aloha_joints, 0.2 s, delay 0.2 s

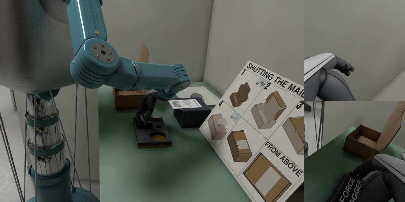R joints -44 37 33 106 90 -78 -60, 149 -398 48, -28 23 -93, 72 69 -5, 79, tips 15 0 124, 21 94 126, 4 94 126. L joints -26 10 12 113 126 -43 -18, 350 193 228, 31 -93 18, -94 -34 -11, 96, tips 15 12 123, 21 -106 124, 4 -106 125. Torso joints 435. Base. Camera -529 -870 476, 77 50 -40, 56 -83 4
[-0.447, 0.168, 0.206, 1.972, 2.203, -0.759, -0.310, 1.00, 0.015, 0.012, 0.123, 0.021, -0.106, 0.124, 0.004, -0.106, 0.125, -0.761, 0.643, 0.578, 1.847, 1.569, -1.365, -1.054, 0.83, 0.015, 0.000, 0.124, 0.021, 0.094, 0.126, 0.004, 0.094, 0.126, 0.435, 0.000, 0.000, 0.000]

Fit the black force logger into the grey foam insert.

[-0.447, 0.168, 0.205, 1.972, 2.202, -0.758, -0.310, 1.00, 0.015, 0.012, 0.123, 0.021, -0.106, 0.124, 0.004, -0.106, 0.125, -0.786, 0.581, 0.597, 1.861, 1.551, -1.311, -1.152, 0.67, 0.015, 0.025, 0.124, 0.020, 0.077, 0.127, 0.004, 0.086, 0.125, 0.435, 0.000, 0.000, 0.000]
